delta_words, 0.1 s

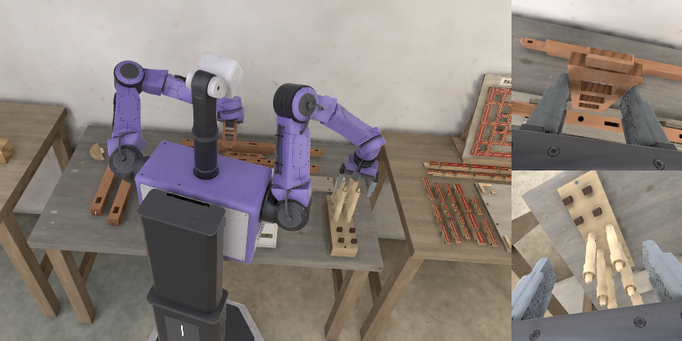R 404 997 971, 0 100 0, -96 0 29, 94. L -30 974 1283, -2 75 66, 100 3 -1, 55. Base. Camera 1276, 5 69 72, 100 -7 0

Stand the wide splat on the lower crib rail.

R right 0 tipaway 0 L right 52 down 18 near 36 tipaway 6 cw 2 tipright 2 close 10 B500500500
